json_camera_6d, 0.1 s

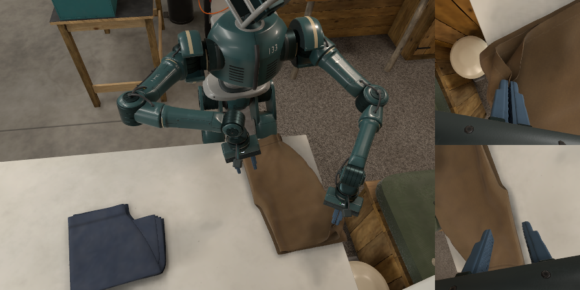R 95 73 1066, 24 64 73, -96 27 8, 43. L 409 259 1116, -1 79 61, -88 -30 37, 2. Base. Camera 1086, 0 -58 -82
{"right": {"position": [0.095, 0.073, 1.066], "rotation": [0.143, 0.719, -0.680, -0.961, 0.266, 0.080], "gripper": 0.043}, "left": {"position": [0.409, 0.259, 1.116], "rotation": [-0.482, 0.534, -0.694, -0.876, -0.303, 0.375], "gripper": 0.002}, "base": [0.000, 0.000, 0.000]}

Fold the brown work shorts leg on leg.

{"right": {"position": [0.095, 0.073, 1.066], "rotation": [0.143, 0.720, -0.680, -0.961, 0.266, 0.080], "gripper": 0.043}, "left": {"position": [0.412, 0.259, 1.107], "rotation": [-0.481, 0.535, -0.694, -0.876, -0.302, 0.375], "gripper": 0.001}, "base": [0.000, 0.000, 0.000]}
